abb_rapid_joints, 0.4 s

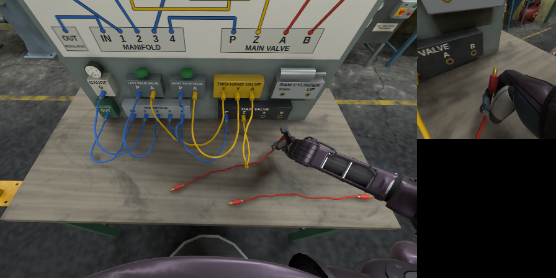R joints 39 60 -72 104 21 -50 133, 500 -240 849, 32 52 -79, 60 -76 -25, 0, tips 14 33 89, 17 39 90, 6 38 53, -8 36 47, -18 35 43. Torso joints 735. Base. Head 2 56. Camera 122 -1 1444, 56 2 -83, 3 -100 0
MoveAbsJ [38.9,59.6,-71.9,103.7,20.8,-50.2,133.0], vmax, fine, tool0;
g_MoveTo 0.0;
Set_thumb [14.1,32.7,89.0];
Set_index [16.6,38.9,90.5];
Set_middle [5.6,37.8,52.9];
Set_ring [-8.5,36.1,47.3];
Set_little [-18.2,34.8,42.7];
Set_torso [734.5];
Set_base [0.0,0.0,0.0];
Set_head [1.6,56.0];

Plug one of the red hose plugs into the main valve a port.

MoveAbsJ [35.5,57.9,-76.1,103.7,1.1,-53.1,135.1], vmax, fine, tool0;
Set_thumb [16.0,45.1,82.5];
Set_index [19.6,26.9,80.0];
Set_middle [5.6,38.8,50.9];
Set_ring [-8.5,37.1,45.3];
Set_little [-18.0,35.8,41.5];
Set_base [0.0,-0.2,0.0];
